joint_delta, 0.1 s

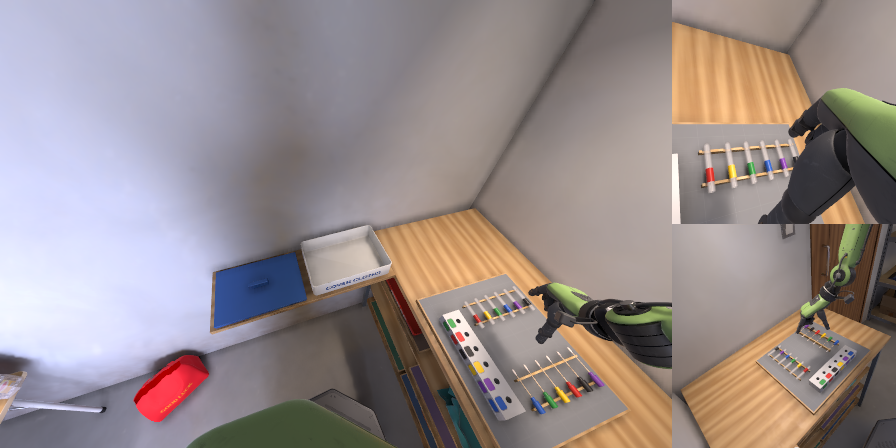R joints -53 135 114 -24 135, 498 -331 229, 0 0 -100, 100 0 0, 72, tips 15 -12 123, 15 106 124, 6 44 75, -10 40 66. Torso joints 813. Base. Head 23 48. Camera 123 31 768, 62 27 -74, 39 -92 0

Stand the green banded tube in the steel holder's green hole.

R504497502501497499t500500500i500500500m500500500r500500500 T486 B500500500
